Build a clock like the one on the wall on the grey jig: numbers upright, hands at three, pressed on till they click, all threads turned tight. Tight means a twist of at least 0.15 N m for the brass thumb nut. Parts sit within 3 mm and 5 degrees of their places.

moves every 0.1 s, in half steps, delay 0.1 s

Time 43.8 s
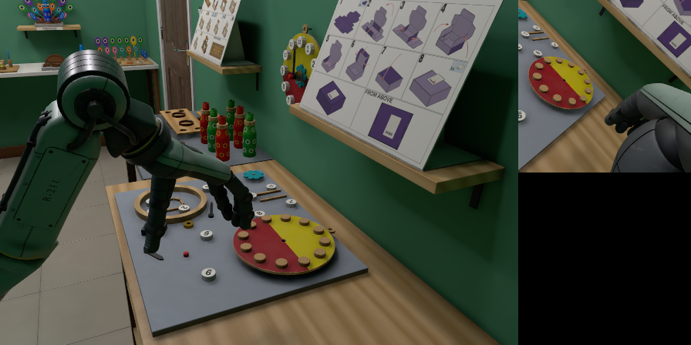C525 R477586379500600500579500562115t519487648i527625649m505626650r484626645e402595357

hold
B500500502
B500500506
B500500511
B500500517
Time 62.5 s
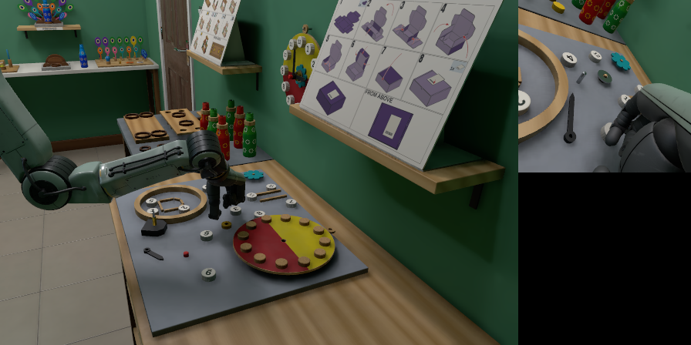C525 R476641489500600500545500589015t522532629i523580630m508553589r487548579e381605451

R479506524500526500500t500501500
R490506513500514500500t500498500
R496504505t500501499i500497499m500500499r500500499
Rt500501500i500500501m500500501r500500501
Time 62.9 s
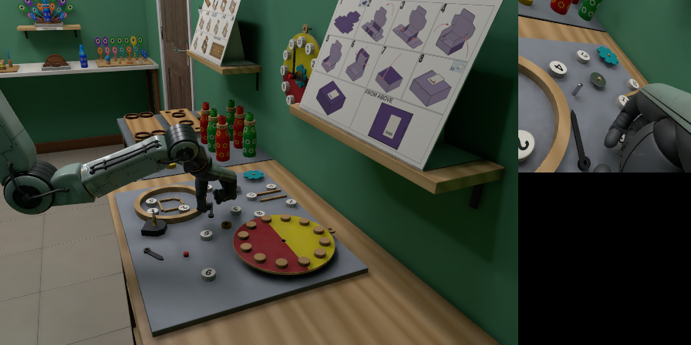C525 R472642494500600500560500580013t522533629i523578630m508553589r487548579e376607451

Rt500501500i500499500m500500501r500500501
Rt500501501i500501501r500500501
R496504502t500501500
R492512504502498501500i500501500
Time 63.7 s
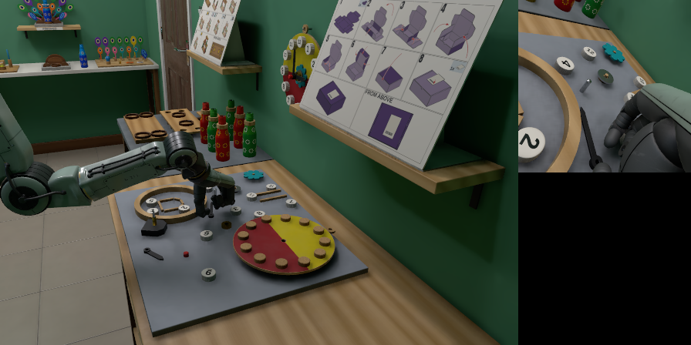C525 R470648495499600500560500580011t522535629i523578631m508553590r487548580e374607451

R500512500
hold
hold
Rt500502500i500497500
Rt500505500i500495500
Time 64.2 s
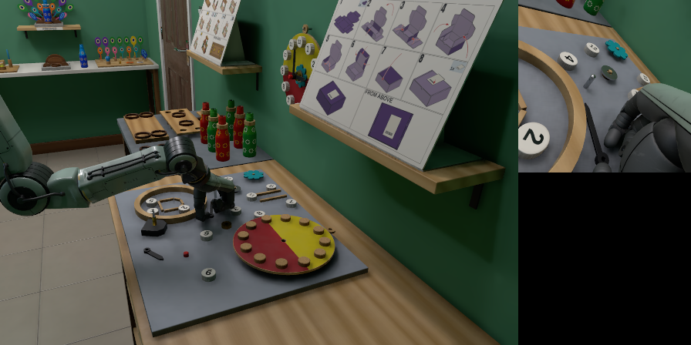C525 R470650495500600500560500580011t522535628i523578631m508553590r487548580e373607451

hold
Ri501495500
Ri501495500
Rt500501500i501495500
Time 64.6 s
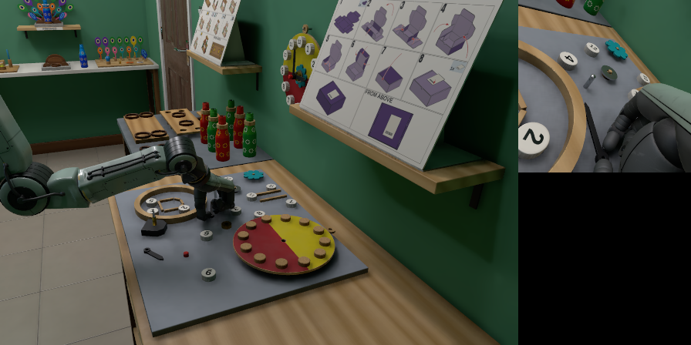C525 R470650495500600500560500580003t522540629i524571631m508553590r487548580e373607451

Rt500501500i501495500
Rt500499500i500499500
Rt500501499i500498498m500500498r500500498
Rt500502499i500498498m500499496r500500496
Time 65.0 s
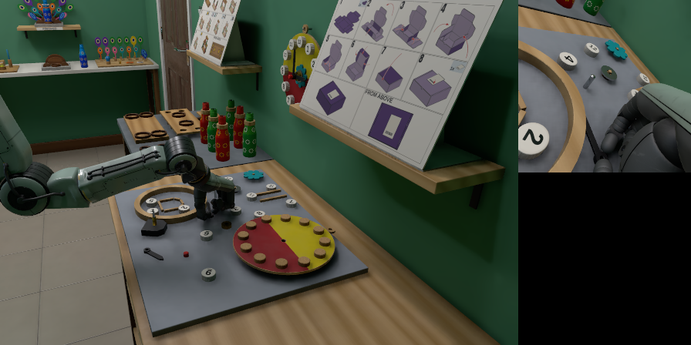C525 R470650495500600500560500580003t522539629i525569631m508553590r487548580e373607451

Rt500504498i500496498
Rt500504499m500500496r500500496
Rt500503499i500498500m500500496r500500497
Rr500501497
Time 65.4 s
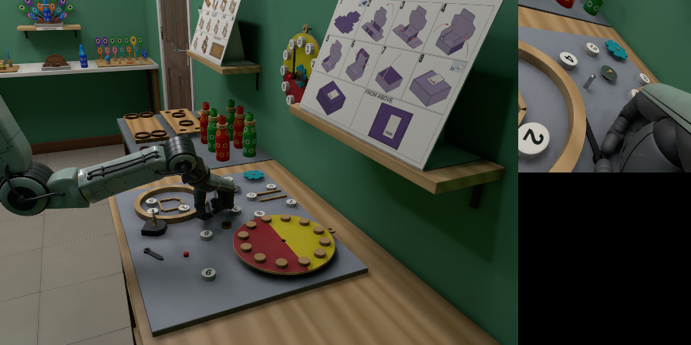C525 R470650495500600500560500580001t522540629i524568630m508552585r487548575e373607451

Rm500500498
R500498500
R500492500
R500484500
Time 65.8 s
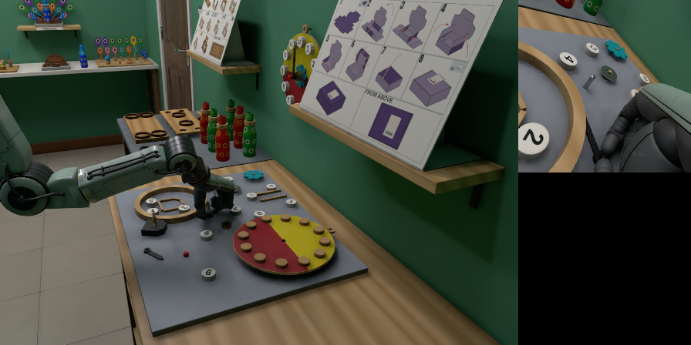C525 R470649495500600500560500580001t522540629i524568631m508552582r486549573e373607451

R501480498
R501480498
R500482500
R500478500
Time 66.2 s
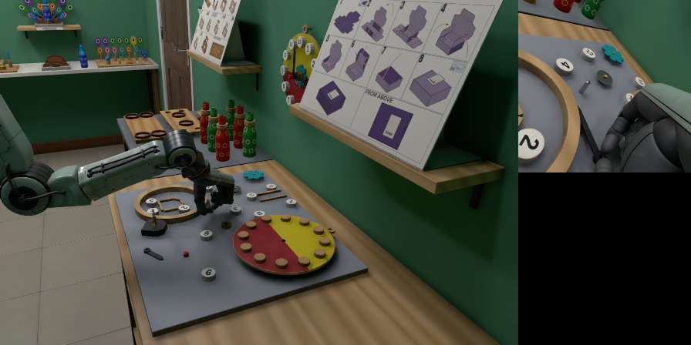C525 R470645495500600500560500580001t522540629i524568631m508552582r486549573e374607451

R500470500
R499468492500502500500
R500472464500514500500
R499480436500528500500
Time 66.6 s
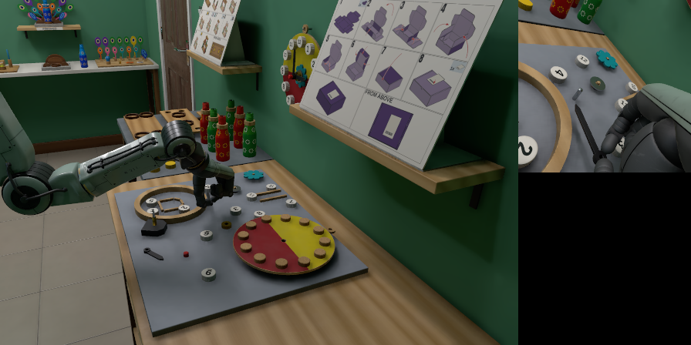C525 R470639492500600500563500577001t522540629i524568631m508552582r486549573e374607451

R498488415500538500500
R497492406500542500500
R496496404499542502500
R498498402499542502500t501503499i501496499
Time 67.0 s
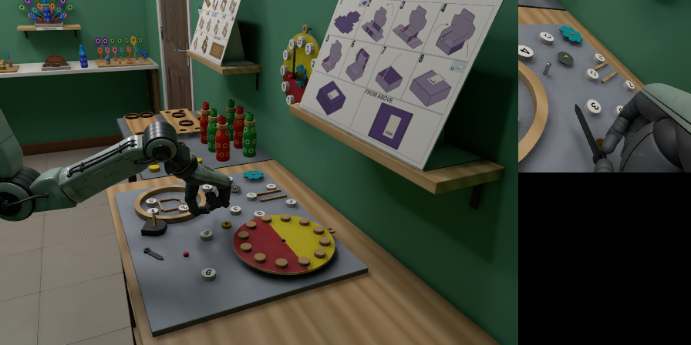C525 R469636472500600501584500555001t522540629i524568631m508552582r486549573e366609447

R498500402497544500500t501504499i501496498m500500499
R498502402497544500500m500500498r500501499
R498502402498544499500r500501498
R499504400498544499500m500501498
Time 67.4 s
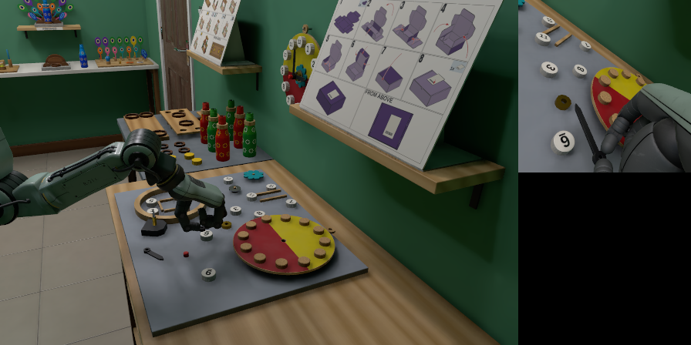C525 R469636450500600501597500524001t522540629i525568631m508552581r486550572e361610445

R499504400499544502500r500500498
R499506403499542502500
R499508403497542500500
R497514406497542500500
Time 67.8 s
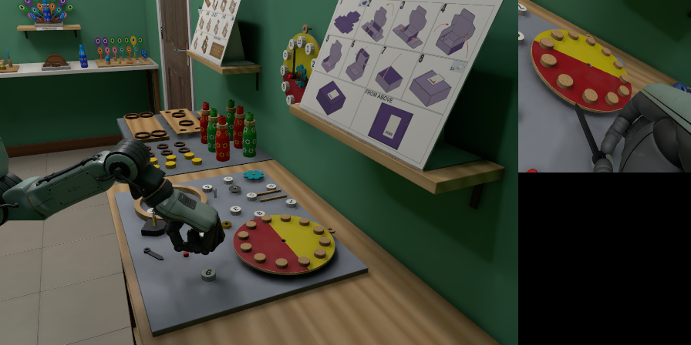C525 R468638429500600501600500492002t522540629i525568631m508553580r486550570e359610443

R497524419497536500500
R499532436497528500500
R500530457497520500500
R501526476498512499500
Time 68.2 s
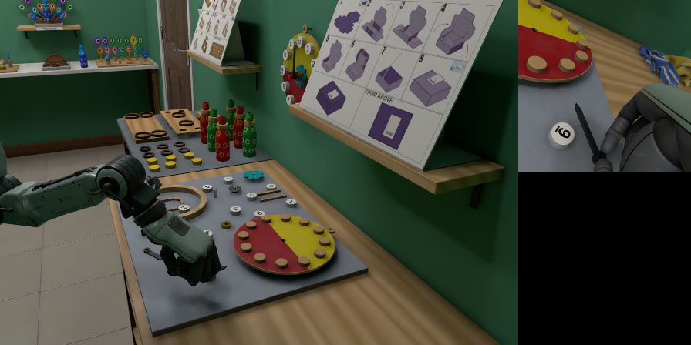C525 R468643414500600501595500470002t522540629i525568631m508553580r486550570e359610442

R500526490m500500499
R498526499t500503499i500497499m500499500r500500501
R500522500t500503498m500499501r500500502
R500518500m500499502
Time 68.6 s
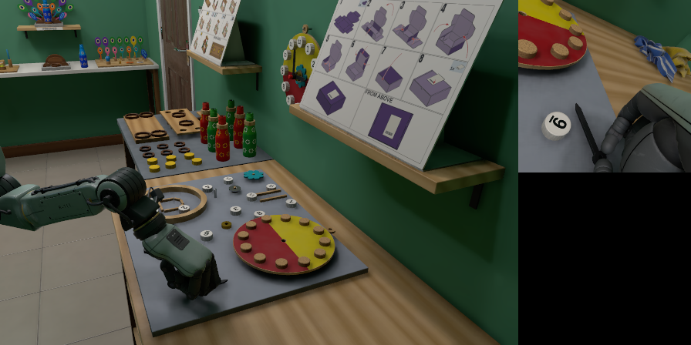C525 R468649413500600501595500468001t522540629i524568631m508553580r487550571e358610443

R500510500m500500502
hold
hold
Rt500503499i500499499
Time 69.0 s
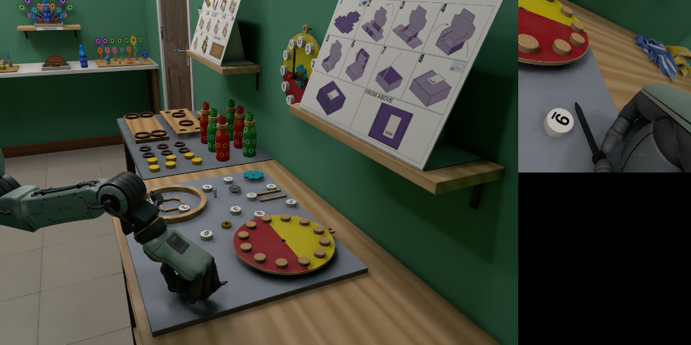C525 R468650413501600500595500468001t522540629i524568631m508553581r486550572e357610443

Rt500501500i500499500
Rt500499500i500501500
hold
Rt500498500i500502500
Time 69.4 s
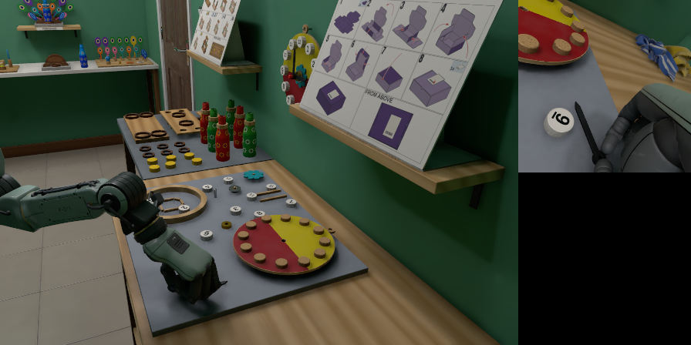C525 R468650413500600500595500468002t522539629i524568631m508553581r486550572e357610443

Rt500498500
Rt500496500i499507500m500500503r500499503
Rt500494500i499508499m500500506r500499505
Rt500496500m500500506r500499506
Rt500499500m500500505
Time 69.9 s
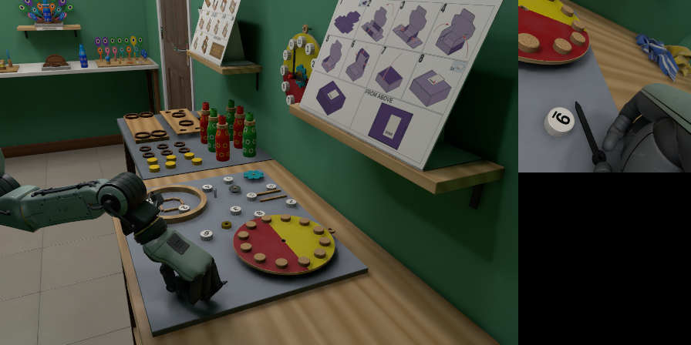C525 R468650413500600500595500468011t522534629i524575630m508553586r487549576e357610443

Ri500501500r500499503
R500498500
hold
hold
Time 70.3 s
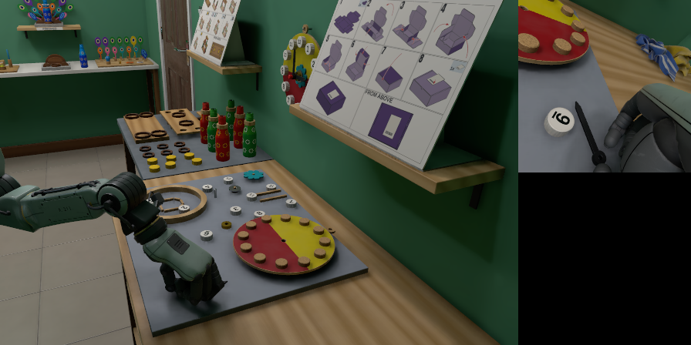C525 R468650413500600500595500468011t522534629i524577630m508552589r487548579e357610443

R500496500
R500488500
R500476500
R500464500
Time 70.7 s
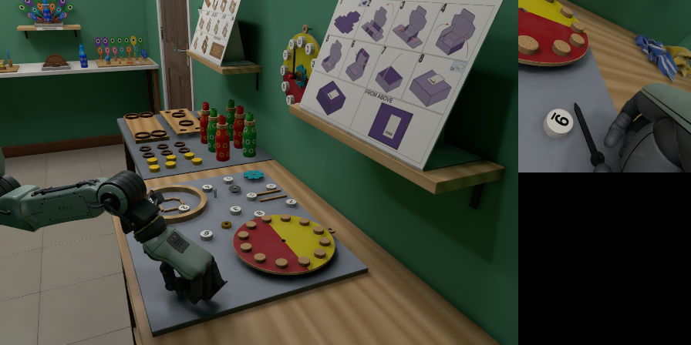C525 R468648413500600500595500468011t522535629i524577630m508552589r487548579e358610443

R500460500
R500466500
R500476500
hold
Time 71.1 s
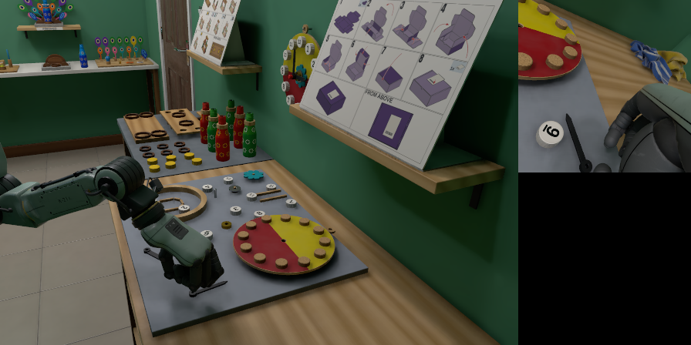C525 R468640413501600500595499468011t522535629i524577630m508552589r487548579e360610442

hold
R500500500
hold
Ri499501501
Rt501496506i498507509
Rt500481517i496523518
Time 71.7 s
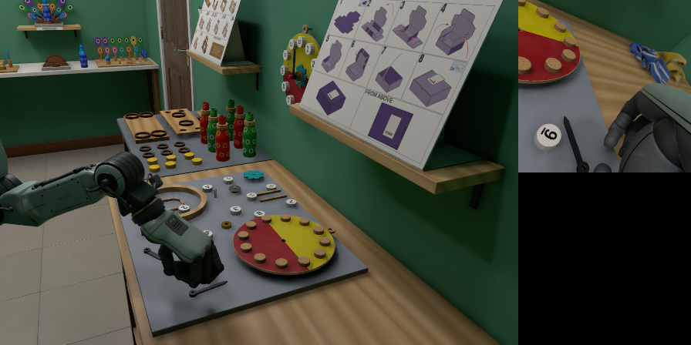C525 R468639413500600500595500468012t522534629i523578631m508552589r487548579e360610442

Rt502464519i497538517
Rt499460512i499535509
Rt498470503i500525500
Rt496485499
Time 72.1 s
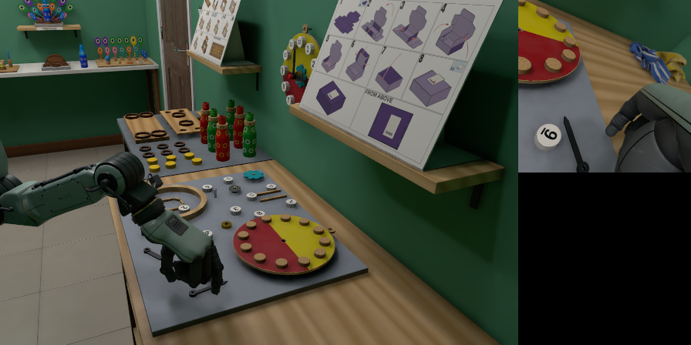C525 R468639413500600500595500468070t522496649i520618650m508553589r487548579e360610442

Rt498495499i500504499
hold
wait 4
R500498500
R500494500
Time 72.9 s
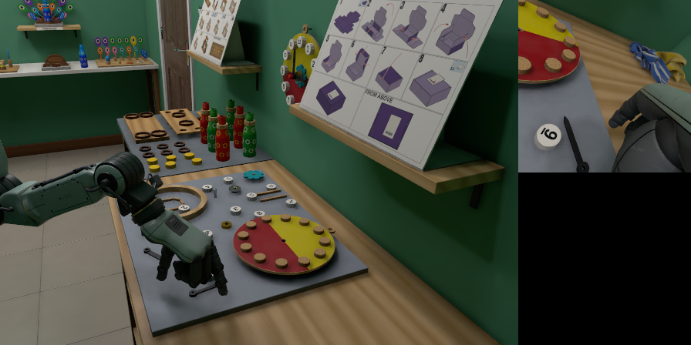C525 R468639413500600500595500468082t520487647i520625648m508553589r487548579e360610442

R500490503t500506501i500493502
R497486513499498502500t500510501i500489502
R495482526499492502500t500512501i500487501
R490478548500486500500t500511500i500488500
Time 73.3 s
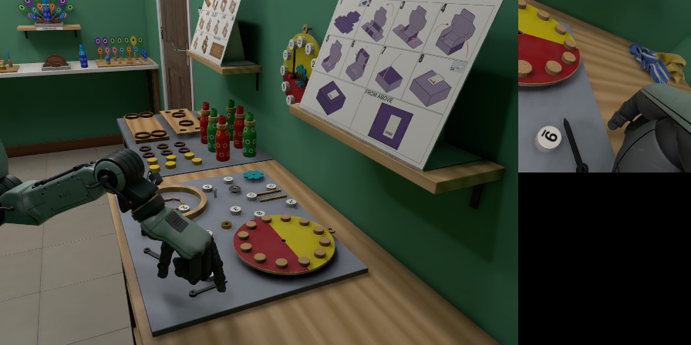C525 R468637414500600500595500469074t520493648i520619650m508553589r487548579e360610442

R485474572500480500500t500511500i500489500
R480474588500476500500t500511500i500489500
R478474597502474501500t500511500i500489500
R480474601502472501500t500512500i500489500
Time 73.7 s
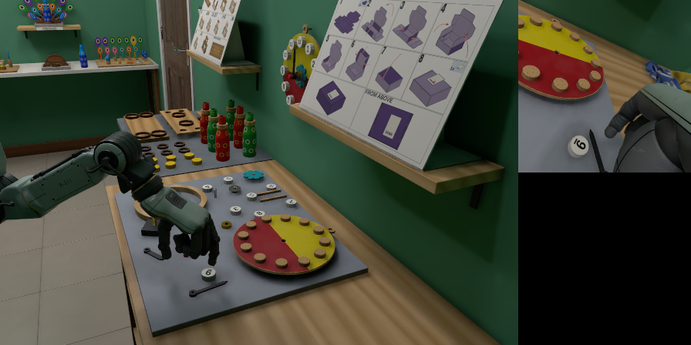C525 R464631431500600499599500485050t520508649i520602650m508553589r487548579e356610445

R480476601502472501500t500511500i500489500
R478480600502472501500t500510500i500490500
R479480602502472501500t500509500i500495500
R479480602503472500500t500502500i500496500
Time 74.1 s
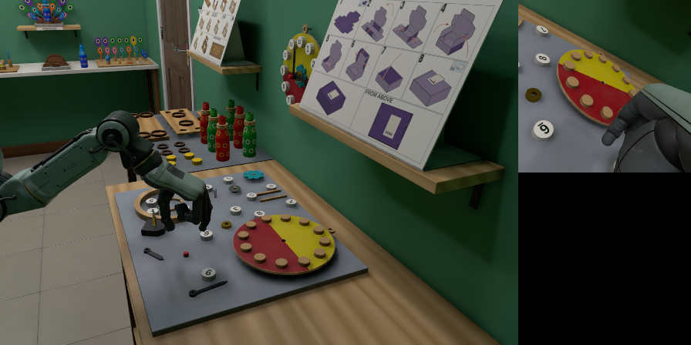C525 R460627451500600499600500503033t520520649i520590650m508553589r487548579e355611446

R479482602503472500500t500502500
R479486602502472501500i500497500
R480490604502470501500t500505499i500494499m500500497r500501497
R481506599502472501500t500502500i499500500m500500501r500501500
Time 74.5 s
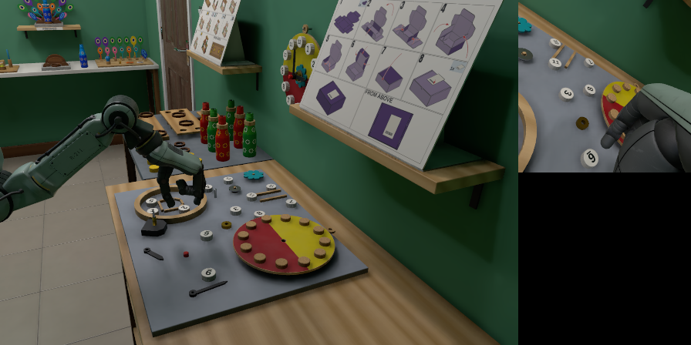C525 R455623476500600499596500527026t520524649i520586650m508553589r487548579e356610448

R481526594503474502500r500500501
R483544581503478502500i500503500
R487552566503482500500i500501500
R490546545503486500500
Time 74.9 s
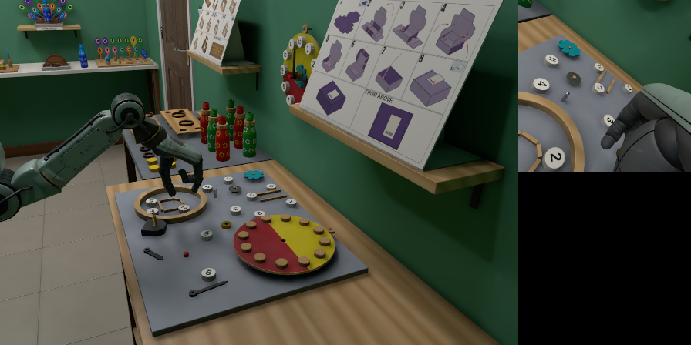C525 R451628493499600499591501542025t520526649i519586650m508552590r487548580e356610449

R494534528503492500500
R497518513
hold
hold
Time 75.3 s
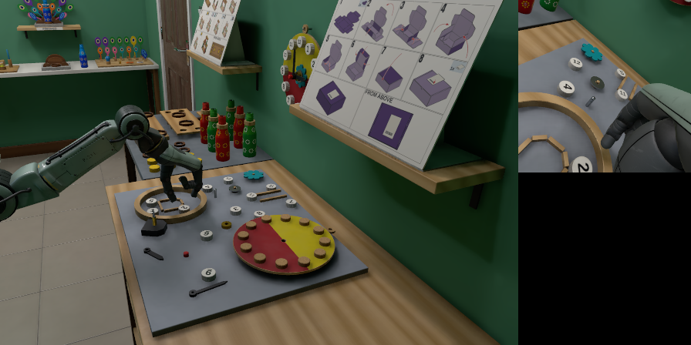C525 R450635500500600500588500548025t520525649i520587650m508552590r487548580e353611449

R499510504
R497520508500498500500
R496532505
R498540503t500502500i500498500
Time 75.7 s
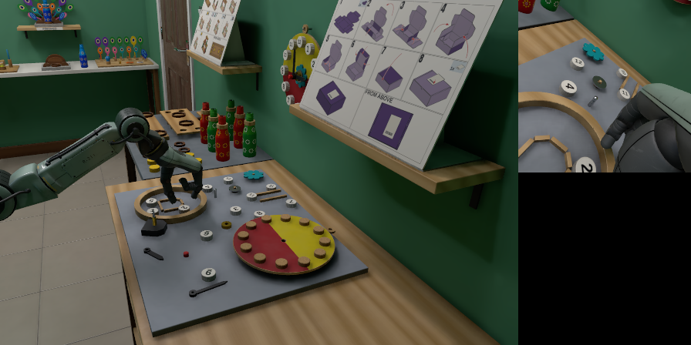C525 R449638501500600500587500549025t520525649i520587650m508552590r487548580e352611448

R499536502t500505500i501495500
R499524502t500505500
R500512500t499505500i500495500
R500504500t500504500i500495500
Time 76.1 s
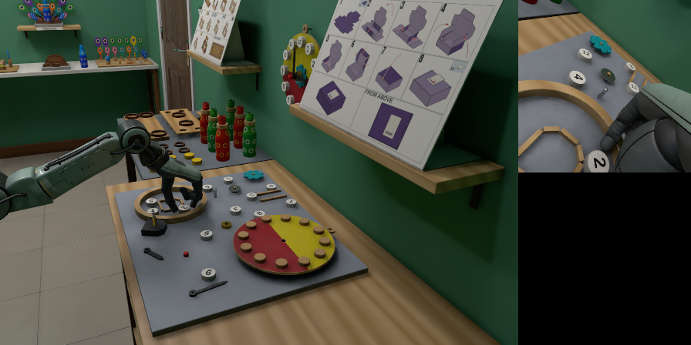C525 R449645502499600500587500549019t520529649i520583650m508552590r487548580e351611448

Rt500504500i500495500
R500500500t500501500i500498500
Rt500504499i500496499m500500499r500500499
Rt501509498i501491498m500500496r500500497
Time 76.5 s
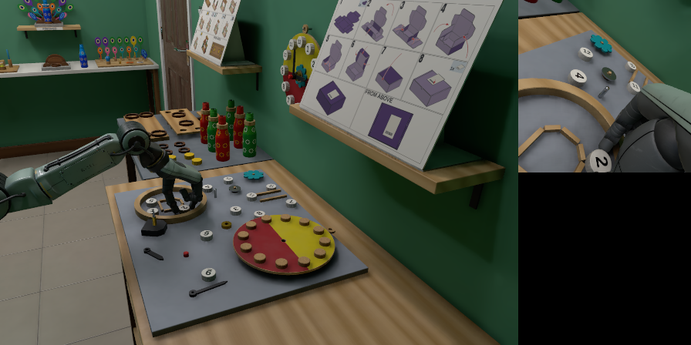C525 R449645502500600500587500549015t519532649i520580650m508552590r487548580e350611448

R500498500t501513497i502488497r500500496
R500490500m500500496
R500478500t501514497i502487497m500500496r500500496
R500464500t501511497i501489497m500500496
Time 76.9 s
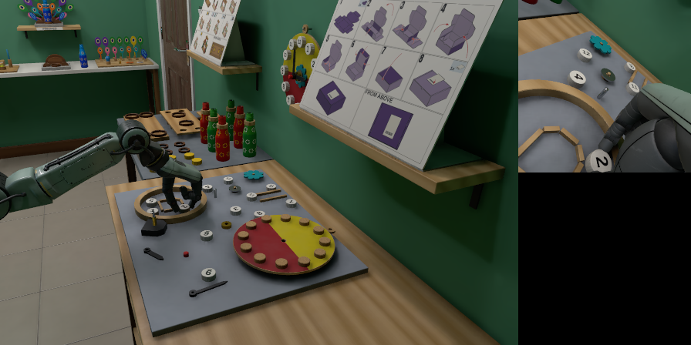C525 R449644502500600500587500549013t519533649i521579650m508553586r487548576e351611448

R501454496500498500500t501507498i501493498m500500496r500500497
R511458476500490500500t501505499i501494499m500500496r500501497
R524470453500478500500t501506499m500500496r500501497
R535482431500468500500t501507499i501493499
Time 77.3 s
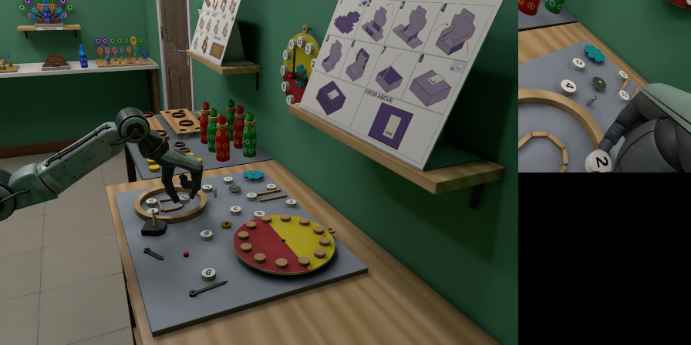C525 R452634496500600500583500556014t519533649i521579650m509553580r487549571e355611449

R540488419500462500500t501509498i501491498m500501497r500501498
R541494415499462502500t501510498i501490497r500501498
R541498415499462502500t501511498i501489497m500501498r500501498
R541502415498460499500t501513497i501488497r500501498
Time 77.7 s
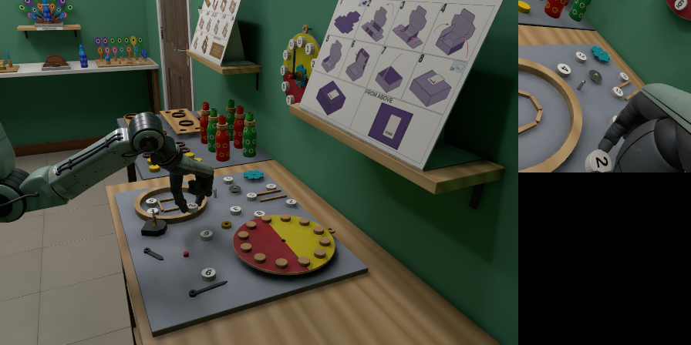C525 R459633480500600500566500575014t520533649i521578650m509554577r487550569e363610448

R542504416498460499500i502488497r500501498
R542508416499462502500
R541512418499462502500
R535518429498466499500
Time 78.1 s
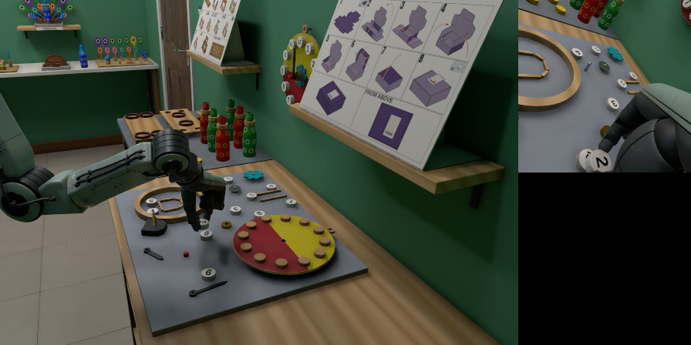C525 R469635460500600501537499593014t519533649i521578650m509554576r487551567e382605441

R528524441498474499500
R518524461499482502500
R510520477499490502500
R506522489498496499500t501511497i501489497m500500499
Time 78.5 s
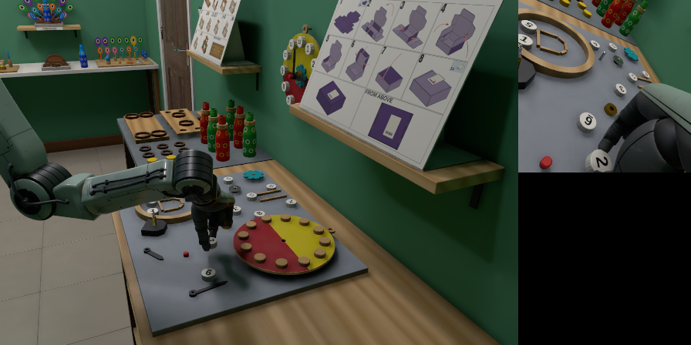C525 R473639450499600501523499597014t519533649i521578650m509554576r487551567e389601437

R500524497t501510498i501490498r500501500
R499522502t501505499i500494499
R499520502m500500501r500500501
Rm500500502r500499502
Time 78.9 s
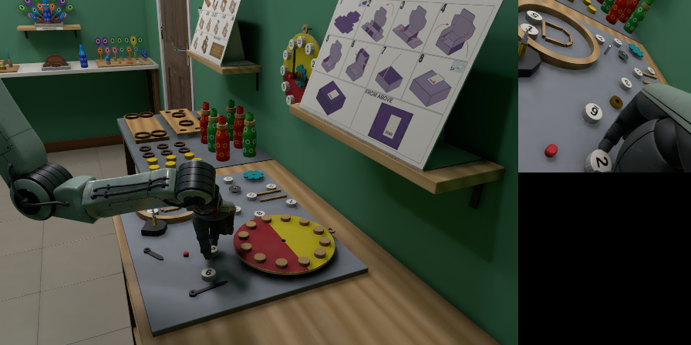C525 R474645450500600500522500597015t520533649i520579651m509554575r487552567e389601437

Rt501506499m500500503
R500500500
hold
Rt501505499i501495499r500500501
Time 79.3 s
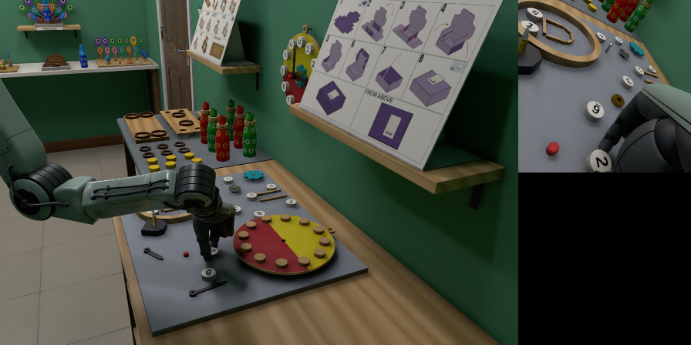C525 R474645450500600500522500597015t520533649i520579651m509554578r487551569e389601437

Rt500502500i500498500r500500501
Rt500499500i500501500m500500499r500500499
Rr500500499
Rt500499500i500501500
Rt500499500i500501500
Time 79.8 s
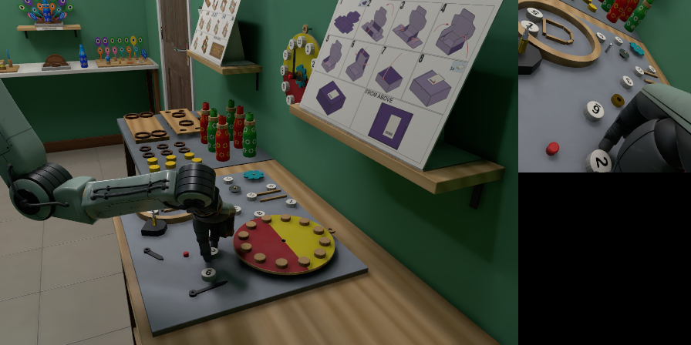C525 R474645450500600500522500597017t520531649i520580651m509554577r487551569e389601437

Rt500497500i499503500
Rt500494500i499507500m500500502r500499503
Rm499499507r500499506
Ri500504499m499500507r500499506
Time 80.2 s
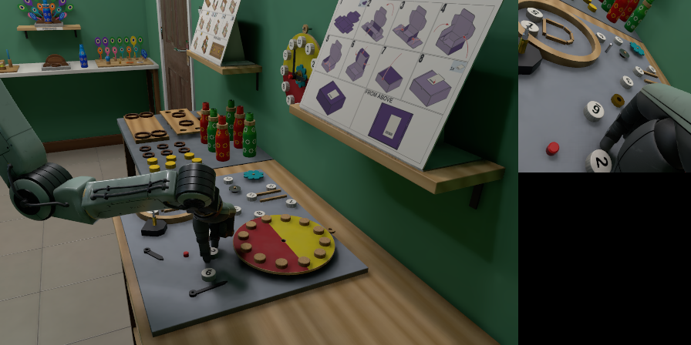C525 R474645450500600500522500597023t519527649i519585651m509554578r487550570e389601437

Ri500500499m499500507r500499507
Rm500500503r500499505
Rm500500503r500499504
Rm500500503
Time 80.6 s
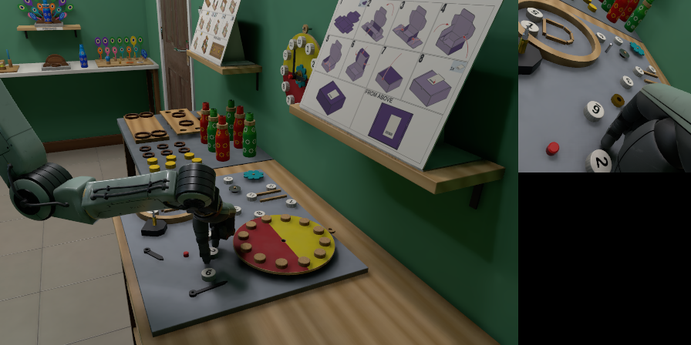C525 R474645450500600500522500597026t519525649i519587650m508553586r487549579e389601437

R500498500
Rm500500502r500500501
R500498500m500500502
R500492500
R500482500m500500501
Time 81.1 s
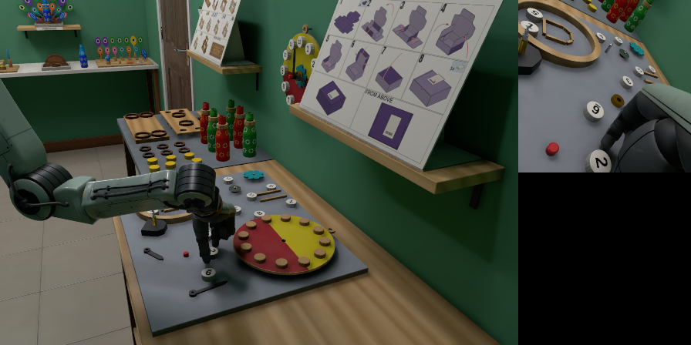C525 R474645450500600500522500597026t519525649i519587650m508553589r487549580e389601437

R500472500
R498464503500502500500
R483460515500518500500
R470462530500536500500
